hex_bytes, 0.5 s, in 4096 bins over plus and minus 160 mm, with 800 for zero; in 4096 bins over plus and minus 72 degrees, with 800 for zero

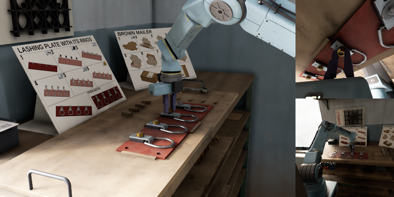R 73 317 1043, 1 100 0, 85 -1 53, 16. Base. Camera 1187, 0 26 96, 100 2 0

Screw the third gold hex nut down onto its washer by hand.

8078048007FF8067FB8DE800800800
